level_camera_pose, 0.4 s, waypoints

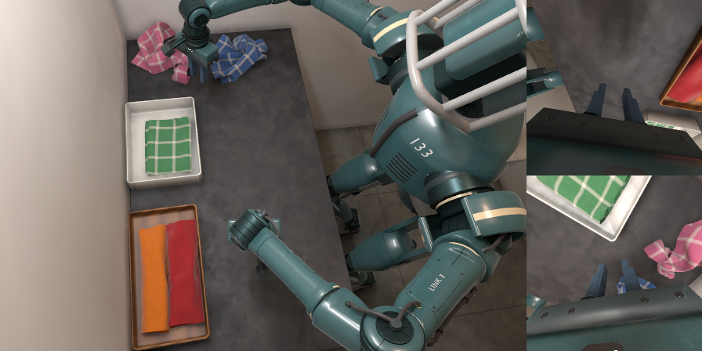R -126 933 736, -3 99 -10, -78 4 62, 27. L 44 920 278, 12 95 28, -99 12 0, 30. Camera 1063, 5 91 42, 100 -6 0
R469733434497599490422504562027 L511730320512595528401512500030

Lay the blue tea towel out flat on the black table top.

R477740442499600495403500524029
